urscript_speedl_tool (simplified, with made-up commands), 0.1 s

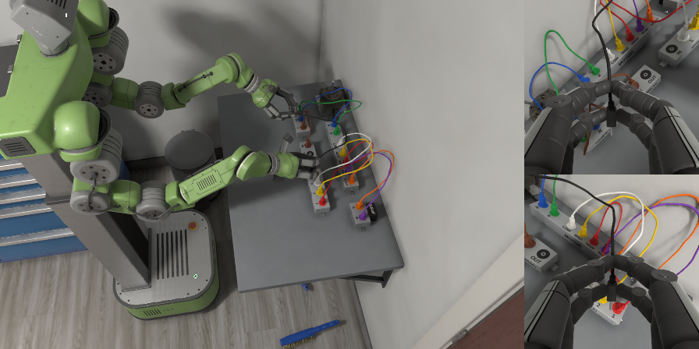R 91 1082 768, 77 55 34, 58 -38 -72, 0, tips 18 -3 146, 18 7 147, -18 11 145, -18 -11 144. L 35 1092 992, 75 63 -20, -52 36 -78, 0, tips 18 4 147, 18 -7 147, -18 -11 146, -18 11 145. Base. Camera 1246, -5 82 56, 100 6 0

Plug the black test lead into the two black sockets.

right: speedl(in_tool([0.065, -0.043, 0.045, -0.41, 0.29, 0.46]), a=5)
right: rq_move(255)
right: set_thumb([0.000, 0.000, 0.000])
right: set_index([0.000, 0.000, 0.000])
right: set_middle([0.000, 0.000, 0.000])
right: set_ring([0.000, 0.000, 0.000])
left: speedl(in_tool([0.031, -0.052, 0.007, 0.35, 0.25, -0.43]), a=5)
left: rq_move(255)
left: set_thumb([0.000, 0.000, 0.000])
left: set_index([0.000, 0.000, 0.000])
left: set_middle([0.000, 0.000, 0.000])
left: set_ring([0.000, 0.000, 0.000])
set_base([0.000, 0.000, 0.00])
